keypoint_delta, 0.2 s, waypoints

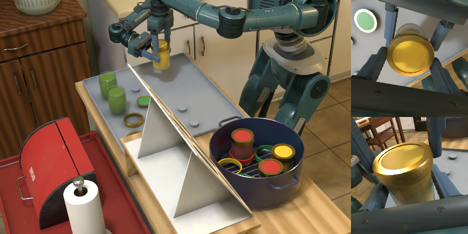R -98 996 1719, 84 21 -51, -51 -1 -86, 66. L -97 953 1720, -1 100 -2, 49 2 87, 72. Base. Camera 1141, -3 60 80, 100 5 0

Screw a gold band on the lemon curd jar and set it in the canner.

R500498499495500488505501508 L502500503496499489506501515 B500505500
